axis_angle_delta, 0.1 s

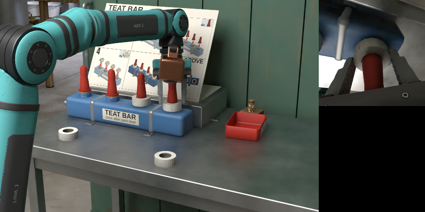R 720 -68 100, -20 -14 -97, 58 -81 0, 56. Camera -518 -839 583, 79 52 -32, 55 -84 -1

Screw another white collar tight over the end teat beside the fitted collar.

position: 0.1 -0.1 0.0; rotation: 0.03 -0.04 -1.00 5.0; gripper: 4.4
